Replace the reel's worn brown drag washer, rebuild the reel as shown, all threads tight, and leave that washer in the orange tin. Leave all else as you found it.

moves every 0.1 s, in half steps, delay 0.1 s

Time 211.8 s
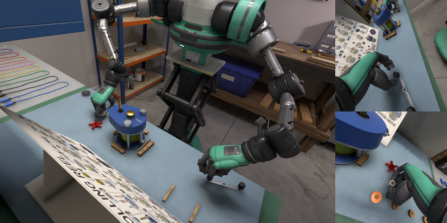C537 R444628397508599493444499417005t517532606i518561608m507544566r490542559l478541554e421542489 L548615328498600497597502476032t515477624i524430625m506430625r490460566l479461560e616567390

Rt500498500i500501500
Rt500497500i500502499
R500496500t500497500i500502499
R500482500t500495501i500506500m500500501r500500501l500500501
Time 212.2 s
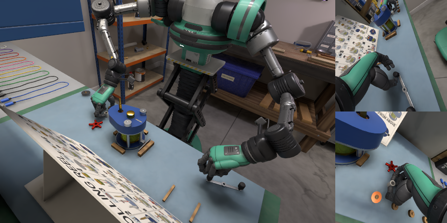C537 R444628397508599493444499417007t517531606i518562608m507544566r490542559l478541554e421542489 L548615328498600497597502476032t515477624i524430625m506430625r490460566l479461560e616567390

R500468500t500494501i499507501m500499504r500498503l500500502
R500476500502498499500t500496500i499506500m500500506r500498503l500500503
Rm500500505r500498503l500500502
Rm500500504r500500502l500500502
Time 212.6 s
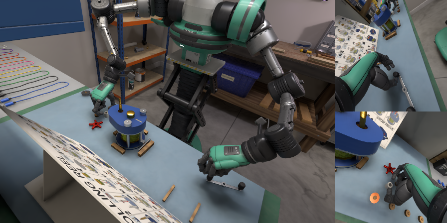C537 R444624396508599494444499417018t517524607i517570608m507543570r490540562l478541556e420540490 L548615328497600497597502476032t515477624i524430625m506430625r490460566l479461560e616567390

Rr500500502
R501494502r500500502 L498496501500498500500t500499500i500502500m500502500
R497476503501500502500r500500502 L493478505500486500500t500498500i500501500m500501500l500500499
R491456506501500504500r500501502l501498502 L487456510500472500500t501491499i499504500m500504499r500499498l500499498
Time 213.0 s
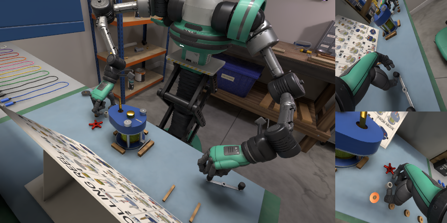C537 R444624397509599494444500417018t517524606i517571607m507543574r490539564l478541558e420540490 L548615328498600497597502476032t515477624i524430625m506430625r490460566l479461560e616567390

R475442514502500506500e492464523 L477430518500454500500t500500501i500499500m501500500r500499500l501500500
R457440528506500509500l500499501 L468414523501440502500t500494499i500504499m500504499r500500499l501500500
R440456539507500508500 L457412532501432502500t500503501i500499501m500499501r500500501l500500501
R433480542507500506500 L443420542501426502500i500499501
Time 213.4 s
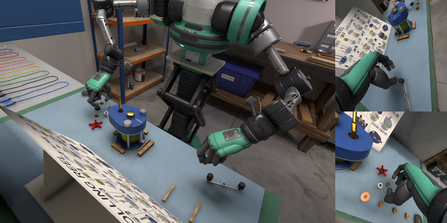C537 R438612400504600496444499417018t517524606i517571607m507543574r490540566l479539560e419533496 L543602331498600497600502508025t515472624i524432625m506432624r490460565l479461559e623564393

R440494534504500505500l501500500 L429438549501424502500t500504501e488510496
R458498525 L419460556501424502500
R479500513501500502500 L413480558501426502500
R493498503 L412490561501430502500
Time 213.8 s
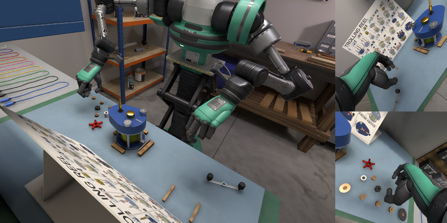C537 R427610407501600499444500417018t517524606i517571607m507543574r490540566l479539559e418531505 L531589339499600496585503553028t515474625i524431626m506432625r490460566l479461560e621566392

R500500500 L410496561501432502500
L408498562500434500500
L408500562500434500500
L412502561500436500500
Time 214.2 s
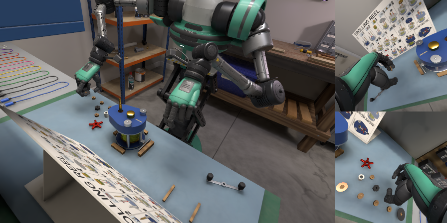C537 R426610408500600499444499417018t517524606i517571607m507543574r490540566l479539559e418531506 L512587352499600497548503588028t515475625i524431626m506432625r490460566l479461560e597577390

L431502549500450500500e386506511
L448502538500468500500e442450456
L463506527502476499500e477392410
L477510518501476497500e478376412
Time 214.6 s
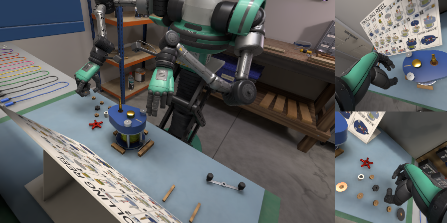C537 R425610408500600499444499417018t517524606i517571607m507543574r490540566l479539559e418531506 L494587365499600496507504600029t515475625i524431626m506432625r490460566l479461560e574576388

L476508516504474499500e465394443
L471508520504474499500e451416470
L473506519502478499500e454440486
L485502510500486500500e474466493
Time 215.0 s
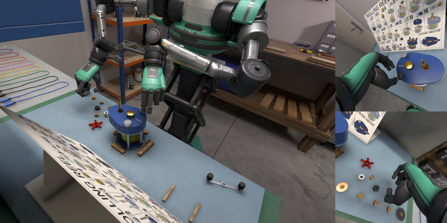C537 R426610408500600499444499417018t517524606i517571607m507543574r490540566l479539559e418531506 L488589369501600496488504599029t515475625i524431626m506432625r490460566l479461560e567553374

L497500503
hold
hold
L500500500502520499500e517478489
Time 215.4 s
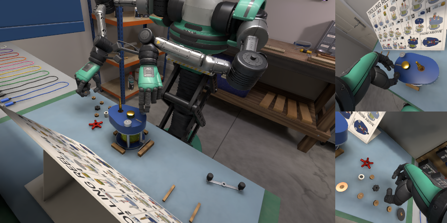C537 R426610408500600499444499417018t517524606i517571607m507543574r490540566l479539559e418531506 L486590370501600496482504598029t515475625i524431626m506431625r490460566l479461560e563549374

L498502501502542499500e535466480
L502502499501560502500
L503504501503576501500
L503502501502584499500
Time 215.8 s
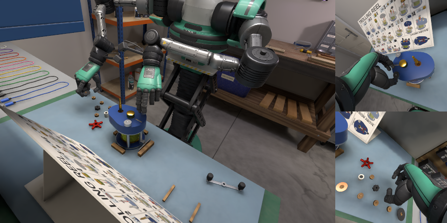C537 R425610408500600499444499417018t517524606i517571607m507543574r490540566l479539559e418531506 L486590371501600497502503600029t515475625i524431626m506432625r490460566l479461560e570544371

L503502501500588500500
L501502502501588502500
L501502502503588501500
L500502500503588501500
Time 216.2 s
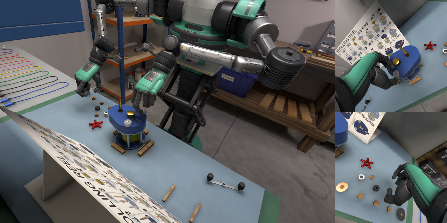C537 R426610408500600499444499417018t517524606i517571607m507543574r490540566l479539559e418531506 L486591371499600498566502575029t515475625i524431626m506432625r490460566l479461560e586542369

L500502500503588501500
L499502498501578502500
L499502498501564504500t500499500i500501500m500501500e511486500
L499506498501544504500
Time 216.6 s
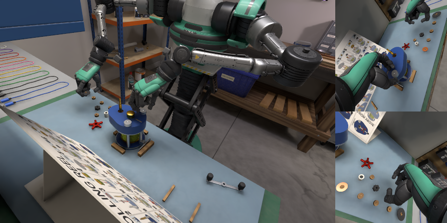C537 R426610408500600499444499417018t517524606i517571607m507543574r490540566l479539559e418531506 L486592371499600499597501522029t515475625i524431626m506431625r490460566l479461560e595539369

L499510498501524502500
L500510500502510499500
hold
hold
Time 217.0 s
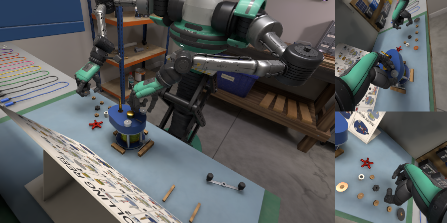C537 R426610408500600499444499417018t517524606i517571607m507543574r490540566l479539559e418531506 L486593371498600500600502500027t515474625i524432626m506432625r490460566l479461560e595538369

L500504500500500500500
L500508500t500497500i500504500m500503500
L501508502t500494500i500506500m500505500
L500506500499500503500i500506500m500505500
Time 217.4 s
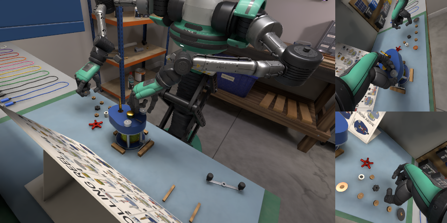C537 R426610408500600499444499417018t517524606i517571607m507543574r490540566l479539559e418531506 L486594371498600500600502500025t515473625i524433626m506433625r490460566l479461560e595539369

Lt500498499i500502499m500501499
L502502499500494500500t500493498i500503499m500501499r500500499l500500499
L502502499500468500500t501489496i499505498m500503498r500500497l501500497
L500502500499440498500t501488496i499506498m500505498
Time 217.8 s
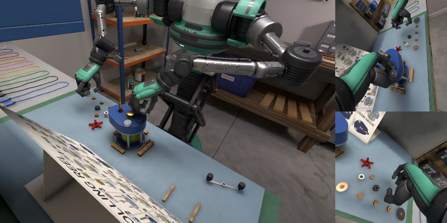C537 R426610408500600499444499417018t517524606i517571607m507543574r490540566l479539559e418531506 L486595371497600500600503501019t515470624i524437625m506436625r490460566l478461559e595539369

L500502500499424498500t502488497i499507498r500500497l501499497
L499502498500420500500t503489497m499505499r500500497
L499502498500418500500t504489497l500500498
L497500499499418498500r500500497l500500498e444518499
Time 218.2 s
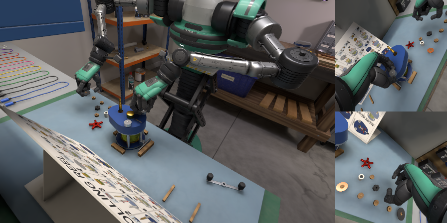C537 R426610408500600499444499417018t517524606i517571607m507543574r490540566l479539559e418531506 L486595371497600499587503549016t514468624i524438625m507437624r490460562l479460556e593542370

L497500499499420498500
L497500499499420498500r500499497l500499498
L499500498499420498500
L500500500497420499500e422518514
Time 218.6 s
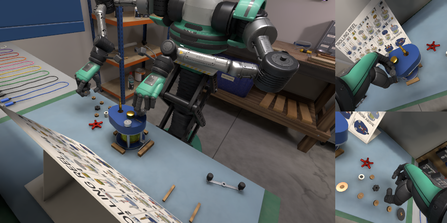C537 R426610408500600499444499417018t517524606i517571607m507543574r490540566l479539559e418531506 L486595371498600498546503589016t515469624i524438625m506438625r491459559l479460553e581547370

L499500498497420499500t502488497m500503499r499499498l500499498
L499500498499426498500e428510520
L500500500499454498500
L500500500499482498500
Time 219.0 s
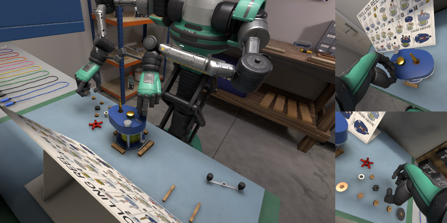C537 R425610408500600499444499417018t517524606i517571607m507543574r490540566l479539559e418531506 L486595371500600497497503600016t515469624i524438625m506438625r490458556l478458551e565550374

Lt503490497i498505498m500502499r500499500
Lt503488497i498506498m500503499
Lt502493498i499504499m500502499
Lt500498500i500502500m500501500e500490496
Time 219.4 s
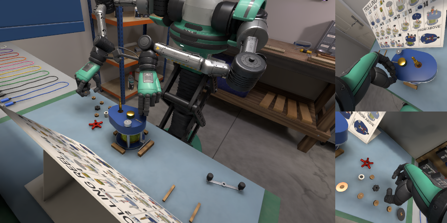C537 R426610408500600499444499417018t517524606i517571607m507543574r490540566l479539559e418531506 L486595371501600497483503598017t515469624i523438625m506438625r490458556l478458551e563550374

L499500498500508500500t499500500i501500500m500499500r500501500e504476490
L501498497500548500500t500501500i500499500m500499500e541462478
L501494497501594502500t500501500i500498500m500498500
L502494499503616501500t500502500i500497500m500497500
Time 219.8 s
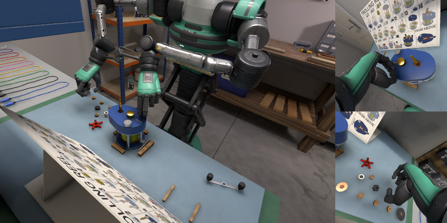C537 R425610408500600499444499417018t517524606i517571607m507543574r490540566l479539559e418531506 L486595371501600497497503600019t515471624i524437625m506437625r490458556l478458551e566546372

L503494501501620502500i500497500
L503496501501618502500t499501499
L502496499501614502500i500498500m500499500r500500502l500501501
L500498500501602502500m500499500r500500504l500502504
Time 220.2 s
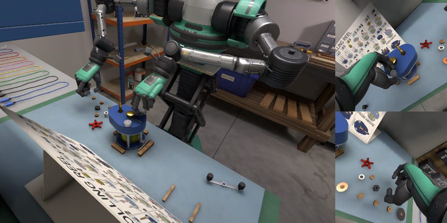C537 R426610408500600499444499417018t517524606i517571607m507543574r490540566l479539559e418531506 L486594371499600498574502568024t515473624i524434625m506434625r490458556l478458551e588540369

L499498498501592504500m500499500r500499505l500501503
L499496498503586503500t500500501r500501506l501501505
L499496496503582503500m500498501l501501504
L499498498501580502500r500502503l501501504
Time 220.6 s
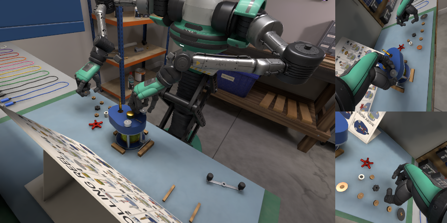C537 R426610408500600499444499417018t517524606i517571607m507543574r490540566l479539559e418531506 L486594371498600500600502504026t515474624i524432625m506433625r490459562l478460555e595537369

L499498498501582502500r500500502l500500502
L498500501503596501500r500500502l500500502
L497502499503612501500l500500501
L497504499502620499500
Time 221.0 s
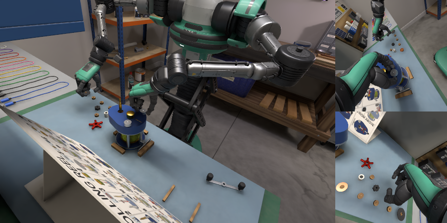C537 R426610408500600499444499417018t517524606i517571607m507543574r490540566l479539559e418531506 L486594370498600501588502453027t515474625i524432625m506432626r490460565l479461559e587540368

L498504501502616499500
L499502503502576499500
L499500503500530500500
L502498499
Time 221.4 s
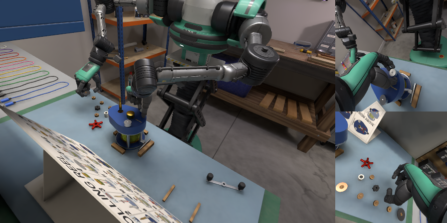C537 R425610408500600499444500417018t517524606i517571607m507543574r490540566l479539559e418531506 L486595371499600504522504403027t515474625i524432625m506432626r490460566l479461559e566542371

hold
L500500500499500498500
hold
hold
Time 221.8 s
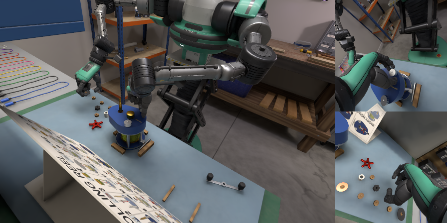C537 R426610408500600499444499417018t517524606i517571607m507543574r490540566l479539559e418531506 L486595370499600503520503402027t515474625i524432625m506432626r490460566l479461559e564542371

L500500500
L502502499
L502504499
L500504500
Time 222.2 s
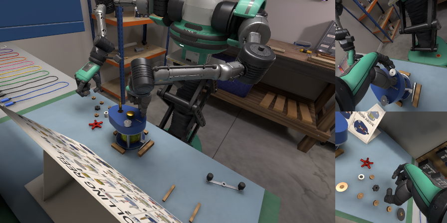C537 R425610408500600499444499417018t517524606i517571607m507543574r490540566l479539559e418531506 L486595370500600503520503402027t515474625i524432625m506432626r490460566l479461559e564542371

L501506502
L500500500
hold
L500500500
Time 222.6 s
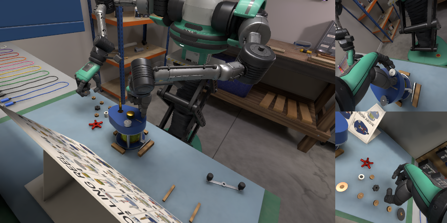C537 R426610408500600499444499417018t517524606i517571607m507543574r490540566l479539559e418531506 L486596370500600503520503402027t515474625i524432625m506432626r490460566l479461559e564542371

hold
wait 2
L503496501t500497500i500502500m500503500
L503494503t500494500i500505500m500506500
Lt500494500i500505500
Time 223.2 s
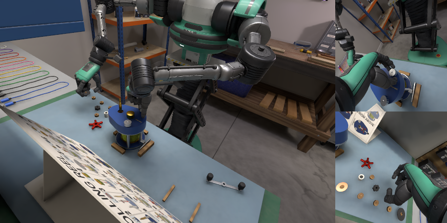C537 R425610408500600499444499417018t517524606i517571607m507543574r490540566l479539559e418531506 L486595371500600503520503402026t515473625i524433625m506433626r490460566l479461559e564542371

L502498499500492500500t500499500i500501500m500501500
L500500500500452500500t501495498i499501499m500502498r500500499
L501500502498406501500t501490497i499504499m500505498r500500497l500500497
L503500501500386500500t501488497i499505499m500505498l501500497e618498488
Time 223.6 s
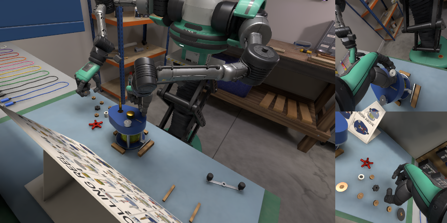C537 R425610408500600499444499417018t517524606i517571607m507543574r490540566l479539559e418531506 L486595371500600503526503403019t515470625i524436626m506436626r490460566l479461559e569543370

L503498503501384502500t502488496i499506498m500505498r500500497
L501500504501396502500m500506498r500500497l501499498
L499500503499408503500t503489497l501500498
L499498503501416502500r500500497l500500498
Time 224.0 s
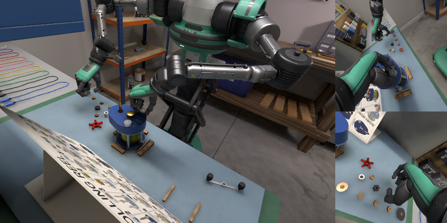C537 R426610408500600499444499417018t517524606i517571607m507543574r490540566l479539559e418531506 L486595371498600501591502459017t514468624i524437625m506437625r490460562l479461556e590541369

L500500504501416502500i499505499l500500498
L500500504500416500500m499504498r500499497l500500498
L499500503498414501500
L498502501497404499500m499505498l500499498
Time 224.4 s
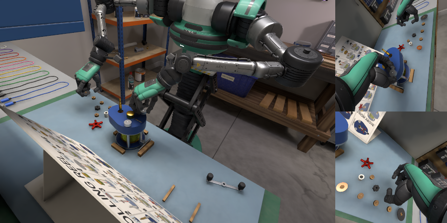C537 R426610408500600499444499417018t517524606i517571607m507543574r490540566l479539559e418531506 L486595371497600500598503520017t514469624i523437625m507437625r490460559l479460553e596540369

L496502501499394498500r499499498
L496500500500386500500
L496498500497380499500
L496498500497378497500r500498499l500499499e381532521
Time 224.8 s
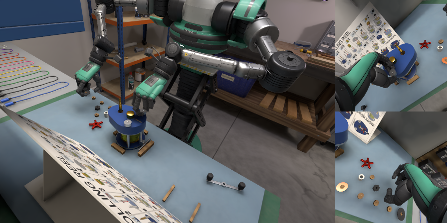C537 R426610408500600499444499417018t517524606i517571607m507543574r490540566l479539559e418531506 L486595371498600499558502581017t514469624i523437625m506438625r490459556l479459551e585546370

L496500500497384497500t502490497i500504499m500503499r500499500e386520528
L497500499497422499500t501496499i500501499m500501499l500500501e424502519
L499498498499474498500t501500500i500499500m500500499r500501500l500501501e471484503
L501496497499538498500t501501500i500498500m500499500r500501500e527464481
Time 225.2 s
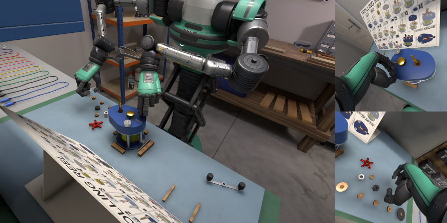C537 R425610408500600499444499417018t517524606i517571607m507543574r490540566l479539559e418531506 L486595371500600497485503599017t513469624i524437625m506437625r490458556l478459551e564551374

L502494499499590498500t501501500i500498500
L503494501502616499500t501502500i500497500m500498500
L503494501502622499500t500502500m500498500
L503496501501620502500m500498500
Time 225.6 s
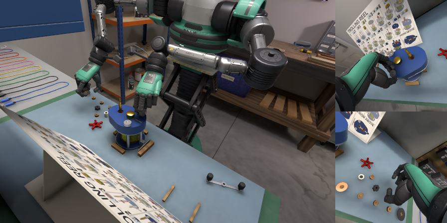C537 R425610408500600499444499417018t517524606i517571607m507543574r490540566l479539559e418531506 L485594371499600497536503593022t514472624i524435625m506435625r490459556l478459552e577544370

L503498501501616502500m500498500r500502503l501500502
L502498499501606502500t501501500r500501506l501501505
L501498497503594501500i500499501
L501498497503586501500r500500503
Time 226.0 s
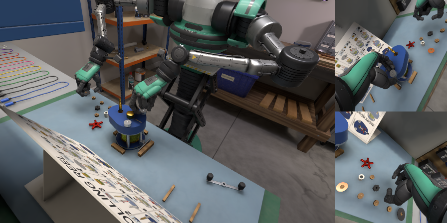C537 R426610408500600499444499417018t517524606i517571607m507543574r490540566l479539559e418531506 L486594371499600498590502543025t514474625i524434625m506433625r490460558l478460553e594539369

L500498496501584504500r500500502l500500502
L500498496501584504500r500500502
L499498498503586501500r500500502l500500502
L500500500502598499500r500500502
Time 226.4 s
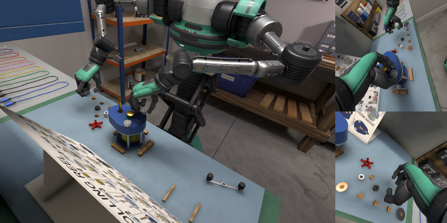C537 R426610408500600499444499417018t517524606i517571607m507543574r490540566l479539559e418531506 L486594371497600500596502474027t515474625i524433626m506433625r490460564l478460558e593538369

L500504500502612499500r500500502
L500506500503620501500l501500501
L498504501503614501500t500497500i500505500m500502501
L498500501502572499500t500494500i500507500m500504501
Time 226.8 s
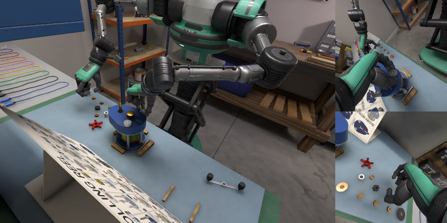C537 R426610408500600499444499417018t517524606i517571607m507543574r490540566l479539559e418531506 L486594371498600502559502419027t515474625i524433626m506433625r490460566l478461559e575543369

L500500500499528498500m500505500
Lt500499499i500502499m500501499
L503500501499492498500t500495499i499503499m500501499r500500499l500500499
L502500499499450498500t501492497i499505498m500503498r500500497l500500497e553498488
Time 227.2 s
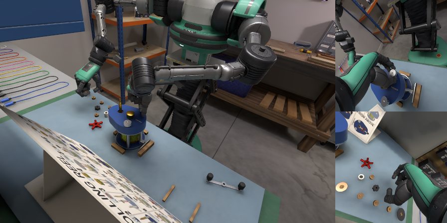C537 R425610408500600499444499417018t517524606i517571607m507543574r490540566l479539559e418531506 L486595371499600503519504402019t515471625i524438626m506436626r490460566l479461559e565542371

L500500500499406498500t501492498
L501500502500386500500t501491498i499506499m500505499r500500497l501500497
L501500502499384503500t501490497i499507498r500500497e608490496
L500500500499394503500t502489497m500506498r500500497l500500498
